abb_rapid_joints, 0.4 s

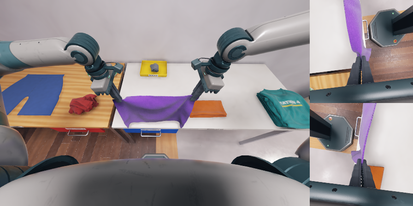R joints 122 47 -122 137 100 -62 -8, 422 -188 1150, 0 14 -99, 100 0 0, 3. L joints 89 50 -84 137 94 -88 -2, 422 182 1136, 0 -11 -99, -100 0 0, 4. Torso joints 855. Base. Head 0 57. Camera 125 0 1566, 54 0 -84, 0 -100 0
T_ROB_R: MoveAbsJ [121.9,46.9,-122.2,137.4,100.2,-61.6,-7.8], vmax, fine, tool0;
T_ROB_R: g_MoveTo 2.9;
T_ROB_L: MoveAbsJ [89.5,49.5,-84.4,137.5,93.5,-87.7,-2.0], vmax, fine, tool0;
T_ROB_L: g_MoveTo 3.8;
Set_torso [855.1];
Set_base [0.0,0.0,0.0];
Set_head [0.0,57.3];

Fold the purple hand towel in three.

T_ROB_R: MoveAbsJ [118.6,46.8,-124.1,138.1,94.7,-60.4,-5.5], vmax, fine, tool0;
T_ROB_R: g_MoveTo 0.2;
T_ROB_L: MoveAbsJ [86.0,50.3,-86.2,137.7,88.8,-86.3,-3.0], vmax, fine, tool0;
T_ROB_L: g_MoveTo 0.0;
Set_base [-0.2,-0.1,0.0];
Set_head [0.0,57.2];
